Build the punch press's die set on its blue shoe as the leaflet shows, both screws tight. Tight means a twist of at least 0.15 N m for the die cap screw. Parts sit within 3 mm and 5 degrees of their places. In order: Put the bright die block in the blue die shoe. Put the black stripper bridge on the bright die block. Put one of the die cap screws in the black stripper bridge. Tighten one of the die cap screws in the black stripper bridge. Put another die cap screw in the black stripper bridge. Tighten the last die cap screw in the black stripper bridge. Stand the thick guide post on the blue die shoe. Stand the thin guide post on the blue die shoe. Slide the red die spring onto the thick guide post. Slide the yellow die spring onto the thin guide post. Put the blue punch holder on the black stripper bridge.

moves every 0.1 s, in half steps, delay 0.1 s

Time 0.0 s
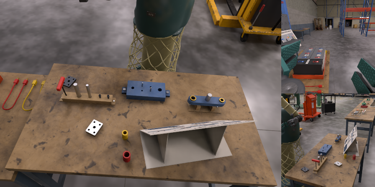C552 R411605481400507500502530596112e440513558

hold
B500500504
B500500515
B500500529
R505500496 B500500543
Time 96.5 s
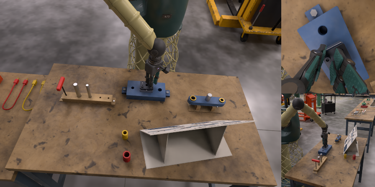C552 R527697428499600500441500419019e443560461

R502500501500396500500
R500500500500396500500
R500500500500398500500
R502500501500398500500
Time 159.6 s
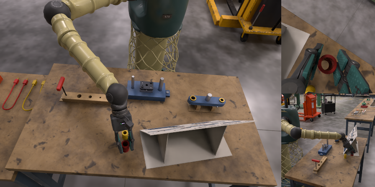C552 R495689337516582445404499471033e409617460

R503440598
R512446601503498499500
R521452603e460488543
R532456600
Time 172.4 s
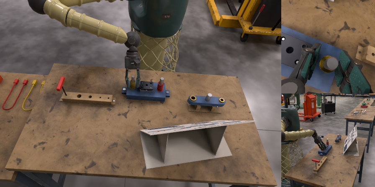C552 R501699424505584445400501493041e386621485

hold
hold
hold
R502466501
R502432501
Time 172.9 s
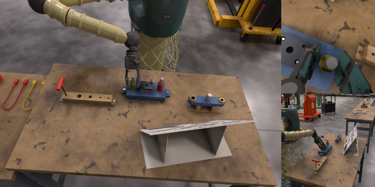C552 R501698424505584445400501493041e385620486

R502412501
R508408498502498501500
R539420492506486502500
R575440485512470503531e541458453
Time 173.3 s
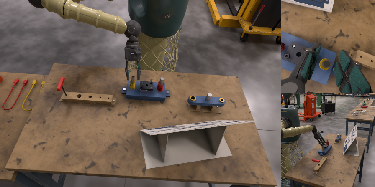C552 R503679424506584446400501491041e386611486

R600460480516460506500e560460432
R613478479517456507500e572464420
R617488479517452507500e586464418
R617492479517452507500e592468419
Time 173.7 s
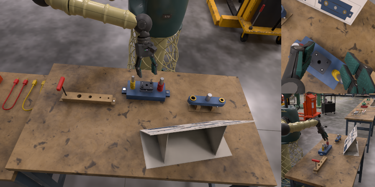C552 R528671419518591463410500457072e402603469

R617496479516452508500e601474420
R620500479515452510500e611482420
R621502477514452512500e618488423
R618504477511452512500e624492429
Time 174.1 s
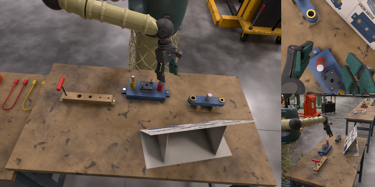C552 R551670415520596480428501430072e427598451

R614508480510452514500e627500435
R614508480509452516500e635502441
R614512480506454516500e640506449
R614516480505454518500e641510457
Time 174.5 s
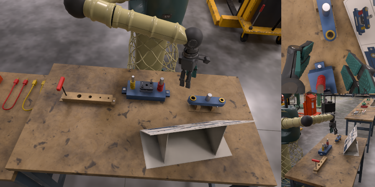C552 R576672409513599495458501409072e456598438

R608522478503456517500
R599528481502458516500
R574534486499468512500
R546534492498482506500
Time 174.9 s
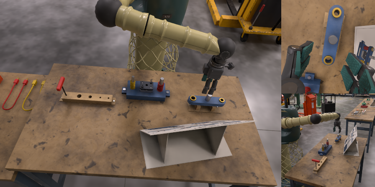C552 R599678405501600501490501400072e485602432

R518520495498492503500
R504504498
R500498500498500499500
hold
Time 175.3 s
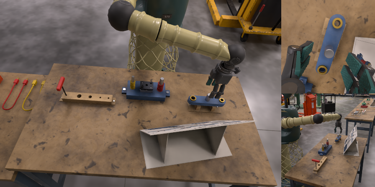C552 R603681404499600501496501400072e489603431

hold
R498500499
R495500497
hold
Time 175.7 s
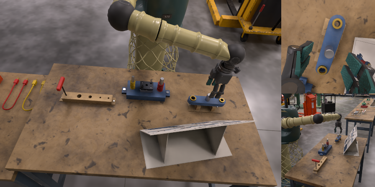C552 R603681404499600500496500400072e488603431

R498500499
hold
R500500500
hold
R498516499
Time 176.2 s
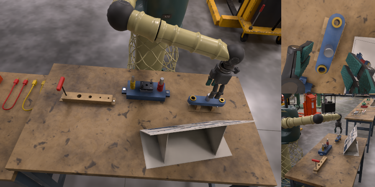C552 R602681404499600500496500400072e488603431

R498542499
R499562497
R499568497
R500568500
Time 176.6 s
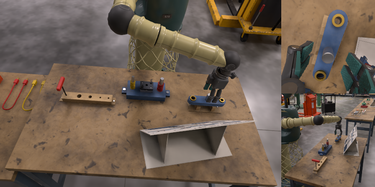C552 R602693403499600501496501400072e489609430

R501568503
R502562501
R500550500e501536496
R500532500e499524497
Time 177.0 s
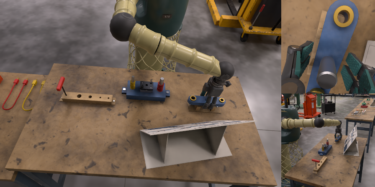C552 R602707403499600501496501400072e490617429

R499514502
hold
hold
R500500500500500500460
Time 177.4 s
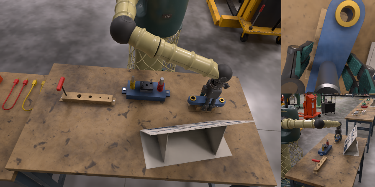C552 R602709403499600500496500400072e490618429

R500500500500500500460
R502498501500500500460
R501500498498500499460
R501498498500500500490
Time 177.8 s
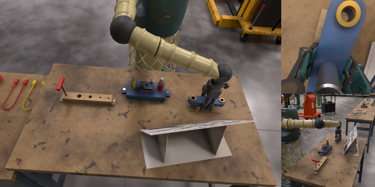C552 R602709403499600501496501400047e490618429

R501498498500500500490
R501498498498500499490
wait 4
R500478500
R499458502500502500500
R489432505500510500500
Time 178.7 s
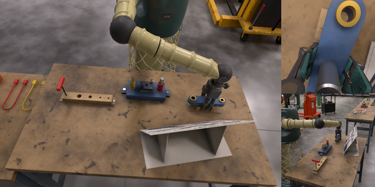C552 R602707403499600501495501400047e489616429

R479410510498522499500
R463412516498536499500
R450428522500546500500
R442444522503552499500
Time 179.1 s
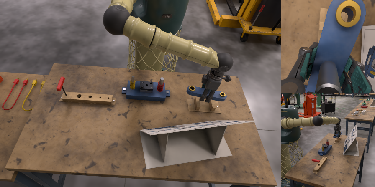C552 R594692406499600500470500405047e480605431

R442448522503556499500
R441452523500556500500e440474515
R442454526500554500500e440472518
R440458525500556500500
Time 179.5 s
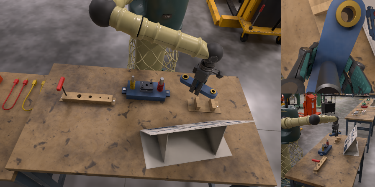C552 R581684411500600500433500426047e466599435

R441458523500556500500
R440462525502556501500
R440464525502556501500
R441464523500556500500
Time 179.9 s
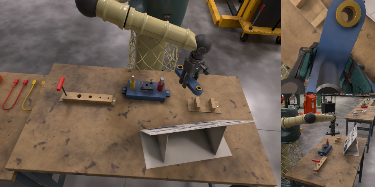C552 R568678417500600500407500462047e454592440

R441466523500554500500
R441468523500554500500e440484530
R441468523500556500500e441486531
R440470522500556500500e444480535
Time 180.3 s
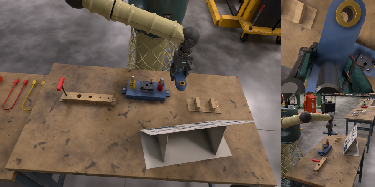C552 R555674421500600500400500504047e441588447

R441472523500554500500e447476537
R443474525502556501500
R443474525502556501500
R441476523500556500500
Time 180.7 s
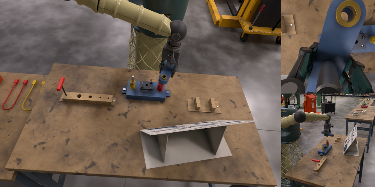C552 R542671427500600501411500546047e429584455

R441478523500556500500
R440482525500554500500
R441484523499554502500e446500541
R443486525501556503500e447504540
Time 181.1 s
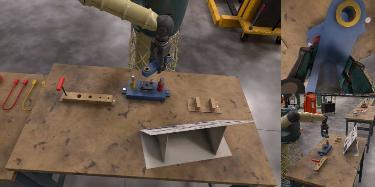C552 R529669432501600500439501579047e416583464

R443488525502556501500e451502542
R441494523500556500500e451506545
R441502523500556500500e450508546
R444514523502552501500
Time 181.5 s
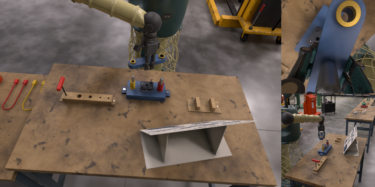C552 R516671437501600500478500598047e405585474

R451522520502546501500
R468528515499532502500
R484526509499518502500
R497512505
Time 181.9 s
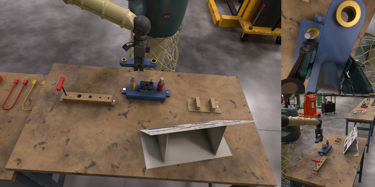C552 R508679440500600500504500600047e399589479

R501496503
hold
R501486503
hold
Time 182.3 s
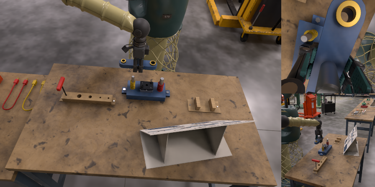C552 R508680440500600500504500600047e399589479

hold
R505488503
R507486504
hold
hold
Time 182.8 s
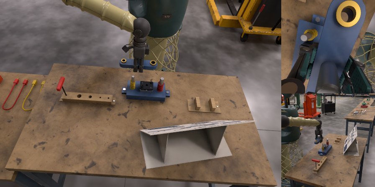C552 R508680440500600500504500600047e399589478

hold
R512492489
R527494474
R536494464
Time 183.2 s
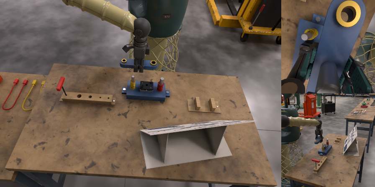C552 R510680438500600500504500600047e402588475

R534494463
R532494463500500500500e537502467
R532494463e535502468
R531498468e536500471
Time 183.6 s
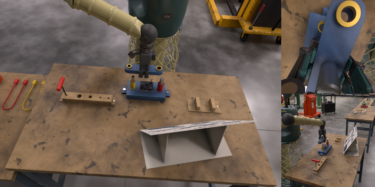C552 R517682430500600501504499600047e411587467

R527504474e530498477
R515506488e519500486
R504508501e506504494
R501510503e502506497
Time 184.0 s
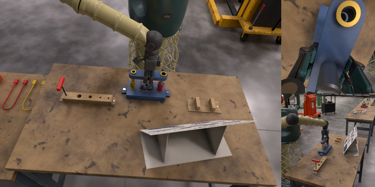C552 R522685425500600501504499600047e415588463

R499512502e502506497
R501518503e503508495
R502524504e508510491
R501520503e508512491
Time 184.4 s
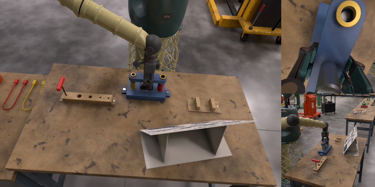C552 R521692425500600501504499600047e416591461

R501512503e506508494
R502504504e504504498
Re503500499
hold
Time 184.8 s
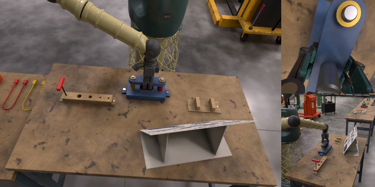C552 R521696425500600500504500600047e416592460

hold
R503502502500500500517
hold
hold
R499502502
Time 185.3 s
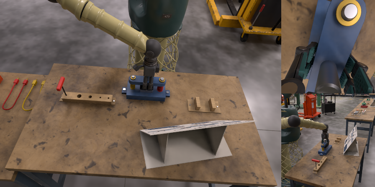C552 R522696425499600500504500600064e417592460

hold
R497500501
hold
hold
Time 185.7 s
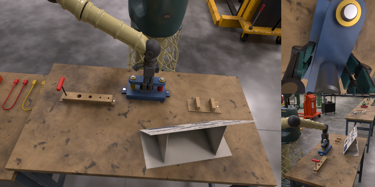C552 R521696425500600500504500600064e416592460

R502470501
R502438501
R502416501
R502408504
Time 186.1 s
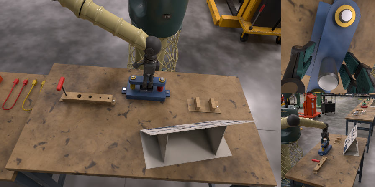C552 R521687425500600500504500600064e415587464

R501404506
R499408512e487470527
R493418532
R487432556
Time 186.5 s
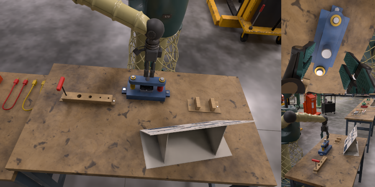C552 R521667427500600500504500600064e411580470

R485444574
R484458578
R486470565
R491480547e478500522
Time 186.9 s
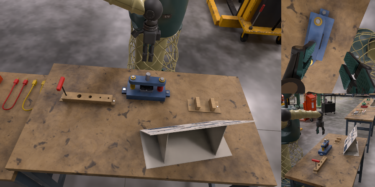C552 R518656442500600499504501600064e405576480

R495490526
hold
hold
hold
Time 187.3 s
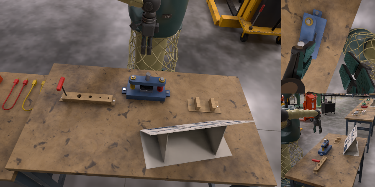C552 R516654447500600500504500600064e403577481

hold
R502500501
hold
hold
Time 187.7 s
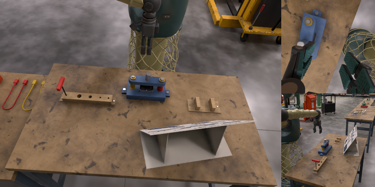C552 R517654447500600500504500600064e403576481

hold
hold
hold
hold
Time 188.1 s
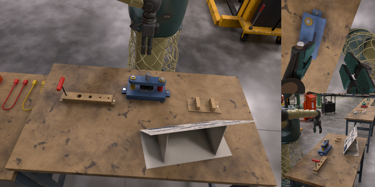C552 R517654447500600500504500600064e403576481

done
